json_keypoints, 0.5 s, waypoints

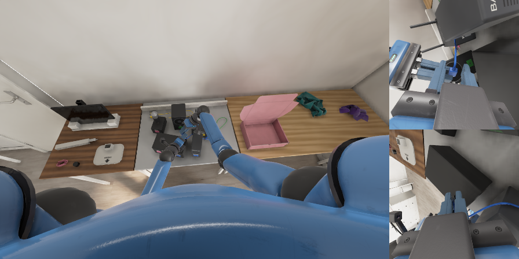R 527 43 191, -12 61 -78, 35 -71 -61, 9. L 486 37 186, 75 -39 -53, -26 56 -79, 34. Base. Camera 96 -5 973, 49 -4 -87, -8 -100 0
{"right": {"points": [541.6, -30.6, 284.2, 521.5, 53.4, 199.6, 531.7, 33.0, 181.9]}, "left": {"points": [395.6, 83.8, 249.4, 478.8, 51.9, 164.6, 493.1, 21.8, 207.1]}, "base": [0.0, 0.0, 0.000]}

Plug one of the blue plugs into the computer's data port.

{"right": {"points": [542.1, -30.7, 283.9, 518.4, 60.3, 205.4, 535.7, 25.9, 175.5]}, "left": {"points": [396.0, 83.8, 249.3, 483.8, 42.4, 177.9, 489.0, 31.3, 193.7]}, "base": [-0.1, 0.0, 0.000]}
